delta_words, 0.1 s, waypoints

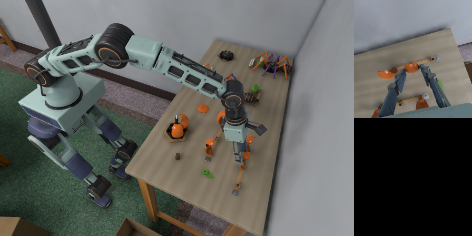R 250 671 396, 30 94 -15, -43 -1 -90, 48. Base. Camera 1569, 1 76 65, 100 -1 0

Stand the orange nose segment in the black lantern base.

R left 6 up 28 away 7 tipaway 0 close 6 B500500500
